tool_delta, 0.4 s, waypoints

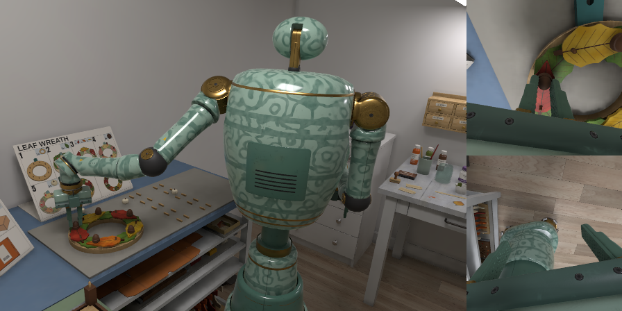R 468 741 1420, 0 100 0, 97 0 -25, 110. L -504 665 1107, 0 100 0, 88 0 48, 19. Base. Camera 1530, 2 33 94, 100 -6 0

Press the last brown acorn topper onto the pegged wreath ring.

R500500500 L500500512500500500490 B500500500
